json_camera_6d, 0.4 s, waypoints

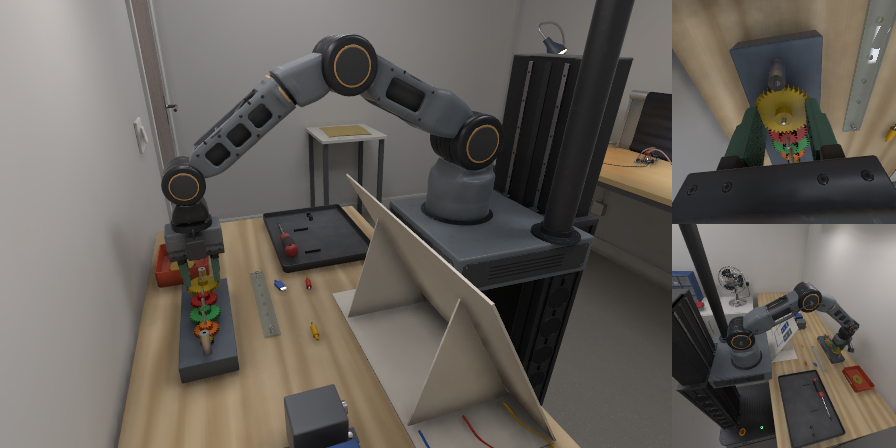R -257 96 759, 2 90 43, 94 -16 31, 42. Base. Camera 498, -1 -90 -43
{"arm": {"position": [-0.257, 0.096, 0.759], "rotation": [-0.354, -0.395, 0.848, 0.935, -0.164, 0.314], "gripper": 0.042}, "base": [0.000, 0.000, 0.000]}

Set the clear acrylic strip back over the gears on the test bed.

{"arm": {"position": [-0.195, 0.070, 0.768], "rotation": [-0.326, -0.400, 0.856, 0.945, -0.152, 0.289], "gripper": 0.042}, "base": [0.000, 0.000, 0.000]}
